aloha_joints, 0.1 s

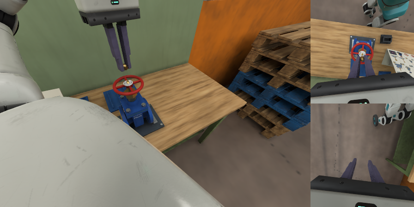R joints -8 125 1 71 126 -93 9, 382 -588 1128, 0 0 -100, 40 92 0, 45. L joints 153 70 -116 116 124 -112 131, 309 336 1151, -1 0 -100, -99 12 1, 16. Torso joints 359. Base. Head 40 49. Camera 130 50 1325, 50 43 -75, 64 -76 0
[2.671, 1.221, -2.024, 2.020, 2.163, -1.957, 2.281, 0.13, -0.148, 2.187, 0.011, 1.238, 2.198, -1.622, 0.149, 0.35, 0.359, 0.000, 0.000, 0.000, 0.700, 0.850]

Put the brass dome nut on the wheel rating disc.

[2.653, 1.247, -2.031, 2.051, 2.138, -1.940, 2.281, 0.08, -0.148, 2.187, 0.011, 1.238, 2.198, -1.622, 0.149, 0.35, 0.359, 0.000, 0.000, 0.000, 0.700, 0.850]
